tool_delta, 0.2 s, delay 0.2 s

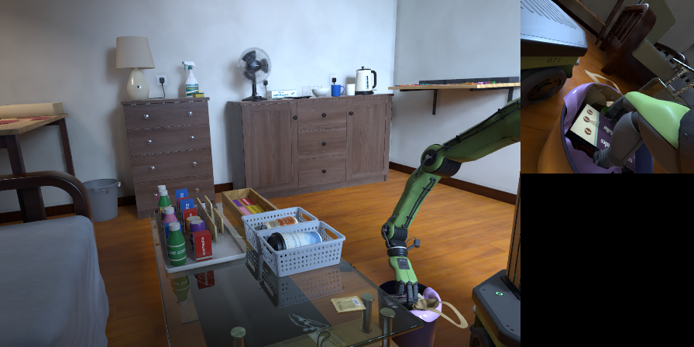R 440 691 1001, -7 100 -7, -1 -7 -100, 52, tips 15 11 124, 24 78 126, 6 79 125, -11 42 56. Base. Camera 903, -1 24 97, 100 4 0

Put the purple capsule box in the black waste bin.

R500500499500500499508t500496500i500508500m500508500r501499507 B500500500
